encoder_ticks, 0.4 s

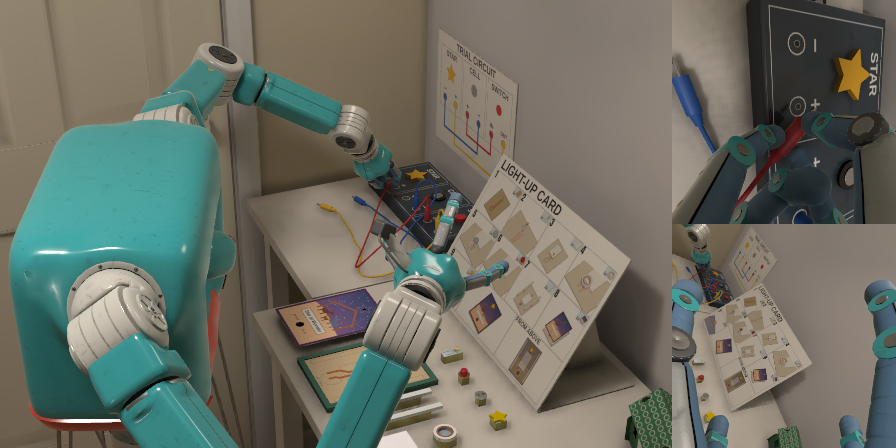R joints 36 46 8 118 106 -66 78, 438 -194 432, 32 94 -11, 94 -33 -12, 126, tips 0 -73 123, 72 0 123, 0 72 123, -72 0 123. L joints 17 89 -42 85 54 -45 -89, 422 713 57, 37 44 -82, 27 79 54, 0, tips 0 25 123, 9 0 126, 0 17 79, -11 0 125. Torso joints 459. Base. Camera 290 -1390 1159, 1 87 -50, 100 -2 -2
2459,2574,2135,3391,3250,1302,2931,126,0,-73,123,72,0,123,0,72,123,-72,0,123,2243,3061,1565,3016,2665,1535,1032,0,0,25,123,9,0,126,0,17,79,-11,0,125,459,0,0,2048

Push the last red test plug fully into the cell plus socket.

2459,2574,2135,3391,3250,1302,2931,126,0,-73,123,72,0,123,0,72,123,-72,0,123,2249,3044,1560,2996,2672,1538,1016,0,0,25,123,-1,0,122,0,17,80,-4,0,121,459,0,0,2048
